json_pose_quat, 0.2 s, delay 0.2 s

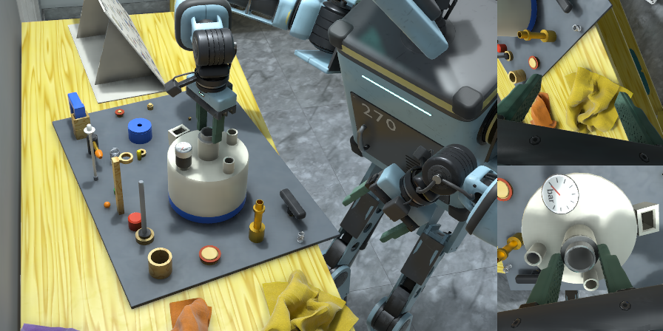R 403 -276 1029, 1 -1 -100, -7 -100 1, 43. L 343 112 1031, 16 -50 -85, -27 81 -53, 90. Base. Camera 1127 541 1911, -54 -52 -67, -73 68 6
{"right": {"position": [0.403, -0.276, 1.029], "rotation": [0.004, 0.999, -0.033, 0.007], "gripper": 0.043}, "left": {"position": [0.343, 0.112, 1.031], "rotation": [0.042, -0.154, 0.949, -0.270], "gripper": 0.090}, "base": [0.000, 0.000, 0.000]}

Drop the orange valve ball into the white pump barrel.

{"right": {"position": [0.403, -0.276, 1.041], "rotation": [0.003, 0.999, -0.033, 0.006]}}
